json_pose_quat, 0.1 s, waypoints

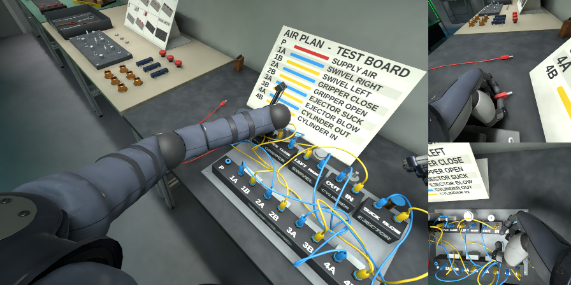R 494 -196 184, -19 76 -63, 53 -46 -71, 7, tips 17 32 107, 18 63 107, 7 44 74, -10 40 66, -22 39 60. L 689 173 -16, 50 1 -87, 2 -100 0, 4, tips 18 -32 106, 19 -59 108, 7 -44 74, -10 -40 66, -21 -39 59. Base. Head 26 49. Camera 120 34 528, 59 29 -75, 44 -90 0
{"right": {"position": [0.494, -0.196, 0.184], "rotation": [0.431, -0.854, -0.289, -0.037], "gripper": 0.007, "thumb": [0.017, 0.032, 0.107], "index": [0.018, 0.063, 0.107], "middle": [0.007, 0.044, 0.074], "ring": [-0.010, 0.040, 0.066], "little": [-0.022, 0.039, 0.060]}, "left": {"position": [0.689, 0.173, -0.016], "rotation": [0.001, -0.966, -0.007, -0.259], "gripper": 0.004, "thumb": [0.018, -0.032, 0.106], "index": [0.019, -0.059, 0.108], "middle": [0.007, -0.044, 0.074], "ring": [-0.010, -0.040, 0.066], "little": [-0.021, -0.039, 0.059]}, "base": [0.000, 0.000, 0.000], "head": [0.452, 0.852]}

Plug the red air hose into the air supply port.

{"right": {"position": [0.495, -0.195, 0.184], "thumb": [0.017, 0.031, 0.107], "index": [0.017, 0.063, 0.107], "middle": [0.006, 0.044, 0.075], "little": [-0.021, 0.039, 0.060]}, "left": {"position": [0.689, 0.173, -0.012], "rotation": [0.002, -0.966, -0.011, -0.259], "gripper": 0.000, "thumb": [0.018, -0.040, 0.103], "index": [0.019, -0.051, 0.105], "middle": [0.007, -0.044, 0.073], "ring": [-0.010, -0.040, 0.065]}, "base": [0.000, 0.000, 0.001], "head": [0.442, 0.851]}
